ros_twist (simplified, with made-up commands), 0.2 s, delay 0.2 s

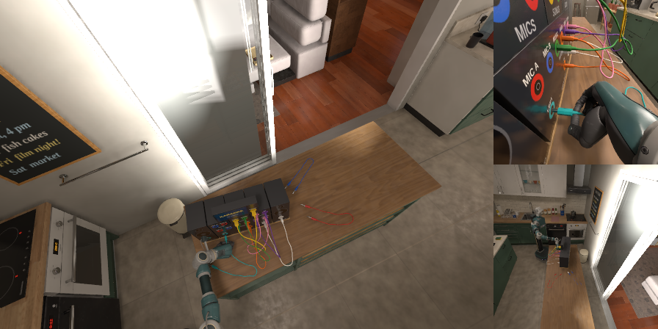R 760 -238 894, 54 15 -83, 23 -97 -2, 0, tips 17 35 106, 19 50 107, 6 44 71, -10 40 64, -21 39 57. Base. Camera 529 -598 2213, 49 23 -84, 22 -97 -14

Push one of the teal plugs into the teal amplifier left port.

twist: {linear: {x: 0.014, y: 0.006, z: 0.002}, angular: {x: 0.00, y: 0.00, z: 0.00}}
gripper: {position: 0.000}
thumb: {thumb_x: 0.000, thumb_y: 0.000, thumb_z: 0.000}
index: {index_x: 0.000, index_y: 0.000, index_z: 0.000}
middle: {middle_x: 0.000, middle_y: 0.001, middle_z: -0.009}
ring: {ring_x: 0.000, ring_y: 0.000, ring_z: -0.007}
little: {little_x: -0.003, little_y: -0.002, little_z: -0.006}
cmd_vel: {linear: {x: 0.000, y: 0.000}, angular: {z: 0.00}}
